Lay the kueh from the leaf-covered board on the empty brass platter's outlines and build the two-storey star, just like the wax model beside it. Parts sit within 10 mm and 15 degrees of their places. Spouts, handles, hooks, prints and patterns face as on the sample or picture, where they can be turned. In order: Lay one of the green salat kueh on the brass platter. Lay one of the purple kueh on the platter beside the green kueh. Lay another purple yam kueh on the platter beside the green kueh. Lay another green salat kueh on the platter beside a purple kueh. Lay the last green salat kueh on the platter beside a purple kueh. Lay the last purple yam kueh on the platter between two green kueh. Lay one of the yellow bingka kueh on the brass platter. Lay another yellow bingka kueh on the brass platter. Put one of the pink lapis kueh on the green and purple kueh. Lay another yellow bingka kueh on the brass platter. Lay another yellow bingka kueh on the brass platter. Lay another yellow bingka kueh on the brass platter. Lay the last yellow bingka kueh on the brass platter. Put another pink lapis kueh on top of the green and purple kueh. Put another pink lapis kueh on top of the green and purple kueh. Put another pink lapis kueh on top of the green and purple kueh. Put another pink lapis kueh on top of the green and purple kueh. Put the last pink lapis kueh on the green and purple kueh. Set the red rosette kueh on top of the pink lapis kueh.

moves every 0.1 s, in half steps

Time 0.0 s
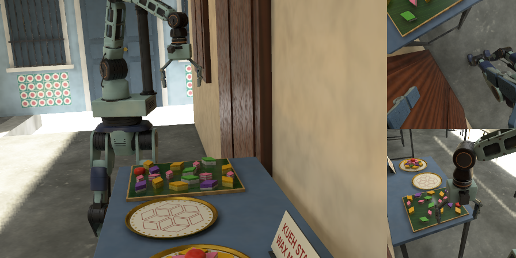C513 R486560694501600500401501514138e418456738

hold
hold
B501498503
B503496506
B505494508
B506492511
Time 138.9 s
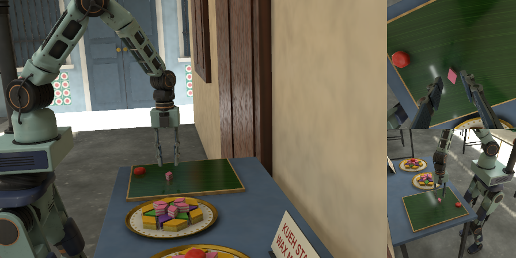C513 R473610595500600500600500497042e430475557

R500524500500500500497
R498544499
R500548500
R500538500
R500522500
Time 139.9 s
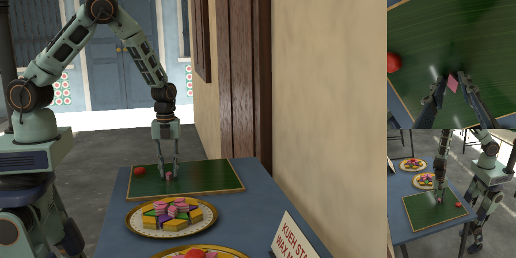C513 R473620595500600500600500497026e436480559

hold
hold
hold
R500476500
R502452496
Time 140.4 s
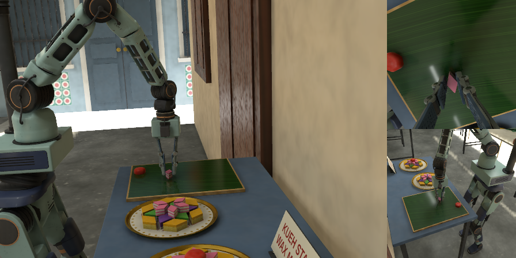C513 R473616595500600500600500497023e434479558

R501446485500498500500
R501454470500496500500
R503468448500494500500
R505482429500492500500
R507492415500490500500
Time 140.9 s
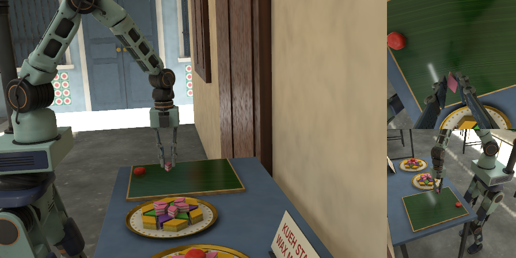C513 R474607582500600500600500503023e426473551

R507496406500490500500
R506498403500492500500
R505500405499492502500
R505500405499492502500e480510444
R506500403500492500500
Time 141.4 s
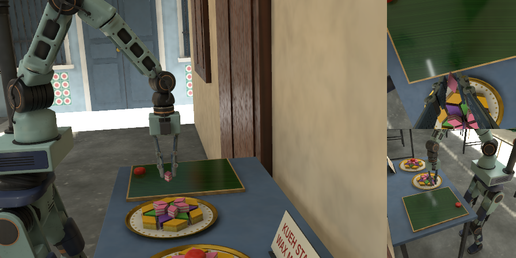C513 R475607556500600500599500511023e419473536

R507502401498492499500
R506504403498490499500
R506504414500490500500
R505506425500492500500
R503508446498494499500
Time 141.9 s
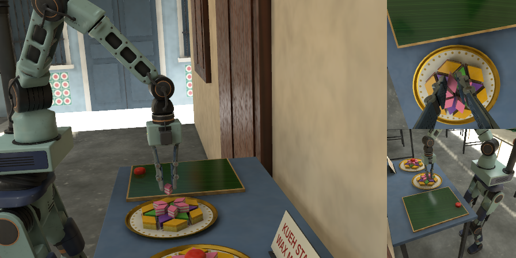C513 R477608533500600501598500519023e414477524

R503510466498496499500
R501506483
hold
hold
hold
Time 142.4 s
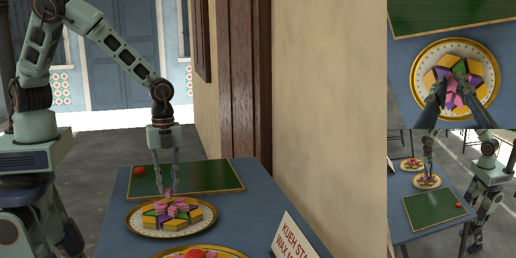C513 R477609530500600500598500520023e414478521

hold
R500520504500498500500
R498538508
R499538506
R499524502500500500509
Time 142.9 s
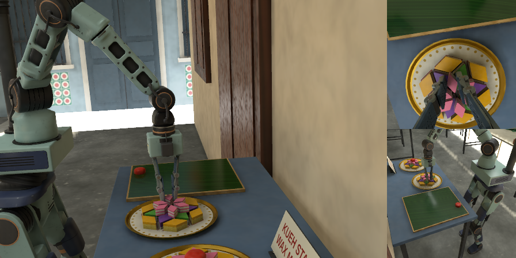C513 R477616531500600500598500521023e418481521

hold
R500502500
hold
R500496500
R500476500
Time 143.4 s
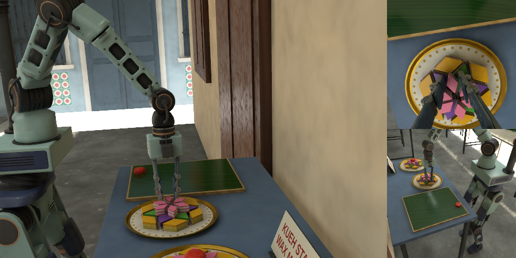C513 R477615531500600500598500521032e418482521

R499456502500500500526
R495460515500504500500
R487476532500508500500
R479488559500512500500
R469492578500514500500
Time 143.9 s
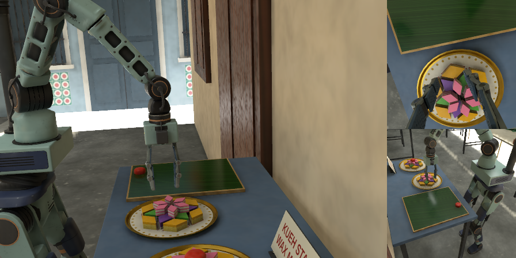C513 R473608540500600500599500514058e414475527

R462496593499516502500
R461498601499516502500
R458500606502516501500e504478553
R457500604502516501500e505482551
R457500604502516501500e506484556
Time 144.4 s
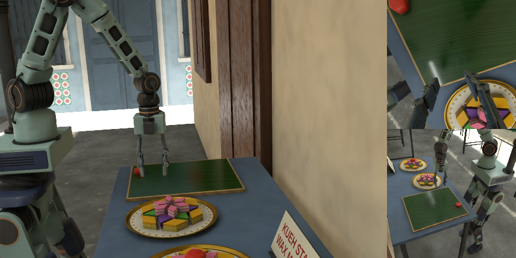C513 R462608568500600499600500499058e415468542

R460500607502514501500e507486561
R457502608502516501500e506490563
R457502604500516500500e507492561
R457502604502516501500e508496562
R460502603502516501500e509498560
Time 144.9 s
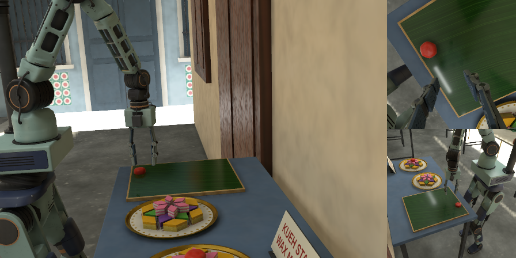C513 R451608597500600500599500484058e417465560

R463504596502516501500
R468506582502516501500
R477508558502514501500
R485510537502508501500
R494508517502504501500
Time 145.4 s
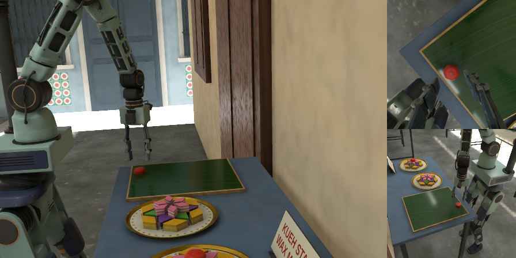C513 R444610614500600500596500473058e419466573

hold
R500500500500500500500
hold
hold
R501524498500496500500
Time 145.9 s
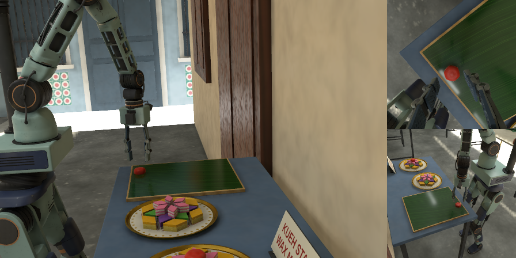C513 R444610614500600500596500473058e420466574

R499546497500494500500
R500550500
R500538500
R498522499
hold
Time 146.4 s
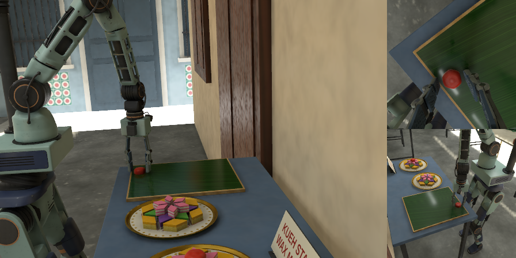C513 R444621614500600500597500475058e427472579

hold
R501498498500500500481
hold
hold
hold
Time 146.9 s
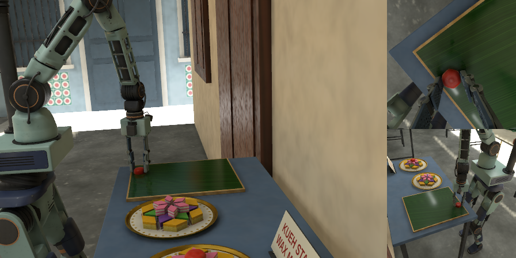C513 R444620613500600500597500475040e427472579

hold
hold
R500476500500500500497
R503454499
R507444486500500500496
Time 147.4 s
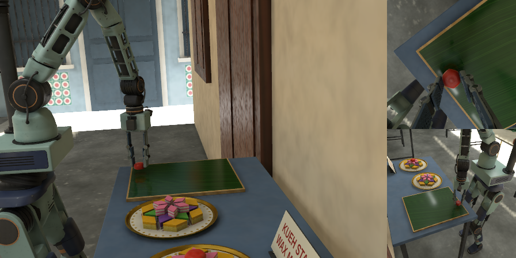C513 R445614613500600500597500475039e423469576

R513450468500500500509
R522464444
R530480423500502500500
R534492410
R539496399500502500500
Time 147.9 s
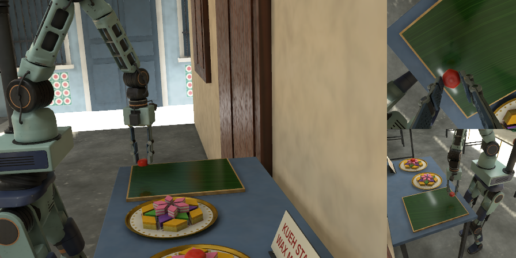C513 R452607594500600500597500475039e416464563

R541498395500504500500
R540498397
R540500397498502499500
R538500396
R539500395498502499500e496516443
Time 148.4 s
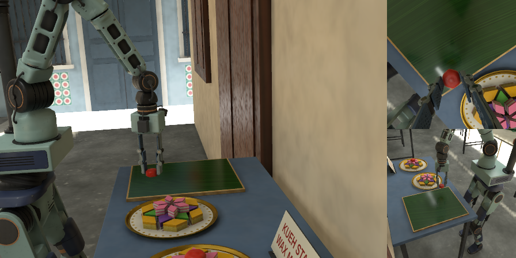C513 R463607565500600501596500472039e414466547

R540500397
R540500397498502499500
R541502395
R539502395498504499500
R538502396
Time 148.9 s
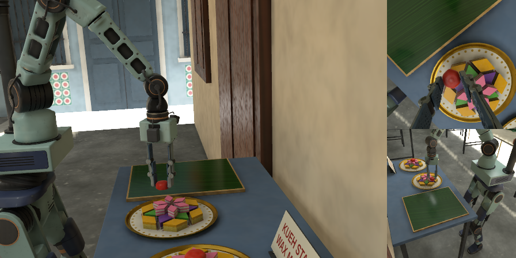C513 R473607537500600501595500470039e414472532

R535502408498502499500
R531504422498502499500
R523506442498502499500
R514506462
R506504483
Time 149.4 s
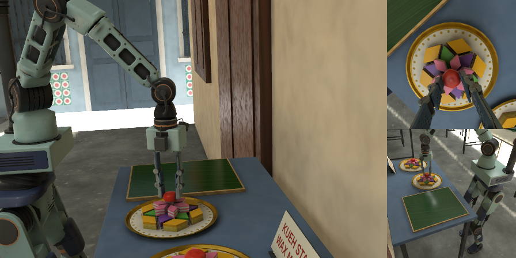C513 R479608520500600500595500469039e416478523

R503500495
hold
hold
R499508502
R497518501
R497520501
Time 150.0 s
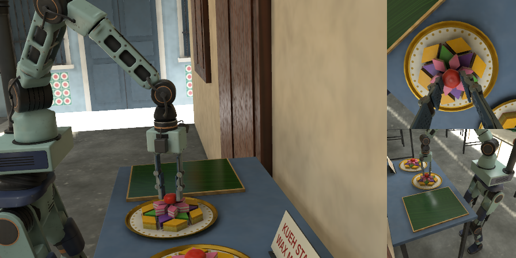C513 R479610520500600500595500469039e416479522

R499514502500500500510
hold
R500506500
hold
R500496500
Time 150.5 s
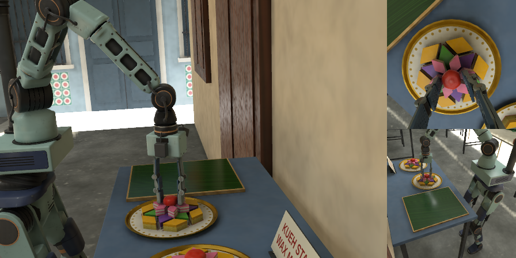C513 R479612520500600500595500469049e417480522

R500474500
R498454499500500500540
R491452505
R482458509
R469446514
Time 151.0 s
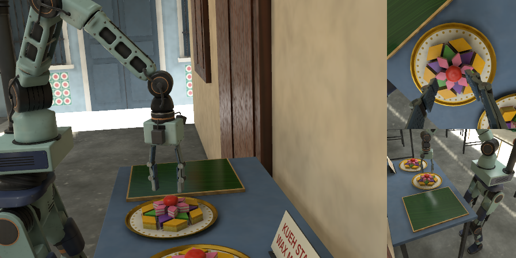C513 R477602521500600500595500469069e412474525

R461430517e443454526
R456422519
R458428518
R469446514
R480466508
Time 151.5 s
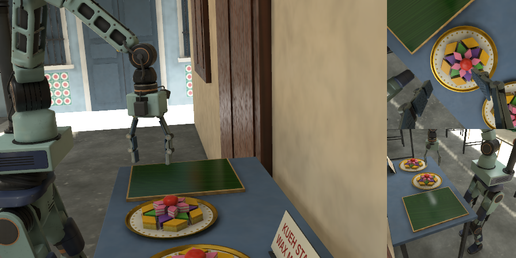C513 R467584526501600499595499469089e396462535

R491484505
hold
R500500500
hold
hold
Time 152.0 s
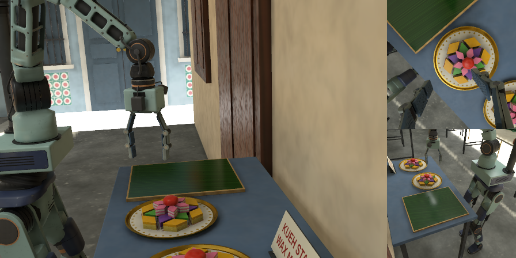C513 R466582527500600500595500469089e395461537

hold
hold
hold
hold
hold
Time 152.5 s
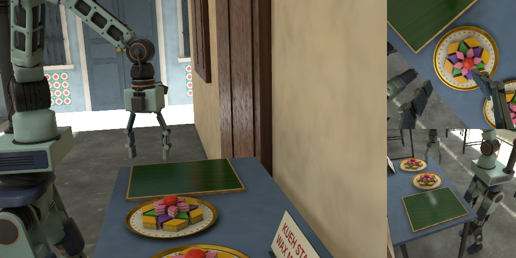C513 R466582527500600500595500469089e395461537

hold
hold
hold
hold
hold
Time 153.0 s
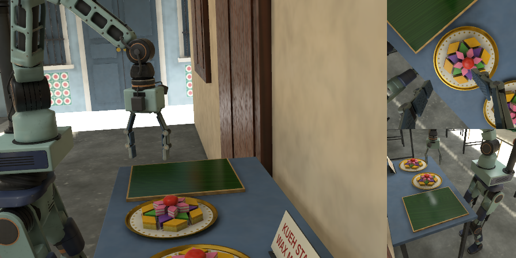C513 R466582527500600500595500469089e395461537

done
